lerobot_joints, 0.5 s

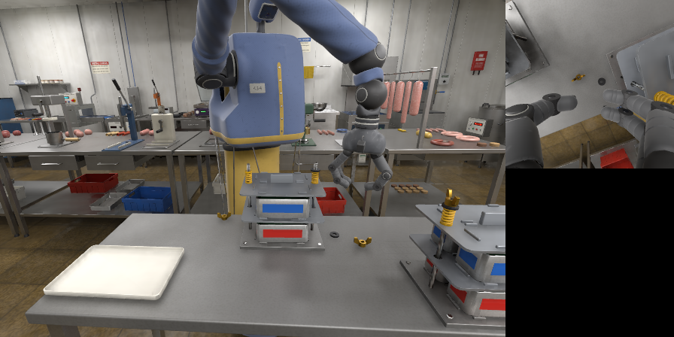R joints 118 4 -126 108 -51 19 -32, 655 99 189, -2 -3 -100, -74 -68 3, 38, tips 0 -31 158, 15 29 160, -15 29 160. Torso joints 795. Base. Camera 1241 -381 485, -92 25 -31, 27 96 -2
{"j1.pos": 118.1, "j2.pos": 3.5, "j3.pos": -125.9, "j4.pos": 107.8, "j5.pos": -51.4, "j6.pos": 18.6, "j7.pos": -31.6, "grip.pos": 25, "thumb_x.pos": 0.0, "thumb_y.pos": -31.0, "thumb_z.pos": 158.5, "index_x.pos": 15.2, "index_y.pos": 29.2, "index_z.pos": 159.9, "middle_x.pos": -15.2, "middle_y.pos": 29.5, "middle_z.pos": 160.1, "t1.pos": 794.7, "forward.pos": 0.0, "left.pos": 0.0, "turn_left.pos": 0.0}

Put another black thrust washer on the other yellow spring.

{"j1.pos": 118.2, "j2.pos": 0.2, "j3.pos": -129.0, "j4.pos": 107.1, "j5.pos": -47.5, "j6.pos": 17.7, "j7.pos": -51.2, "grip.pos": 25, "thumb_x.pos": 0.0, "thumb_y.pos": -30.9, "thumb_z.pos": 158.5, "index_x.pos": 15.2, "index_y.pos": 29.3, "index_z.pos": 159.8, "middle_x.pos": -15.2, "middle_y.pos": 29.6, "middle_z.pos": 160.0, "t1.pos": 794.2, "forward.pos": 0.0, "left.pos": 0.0, "turn_left.pos": 0.0}
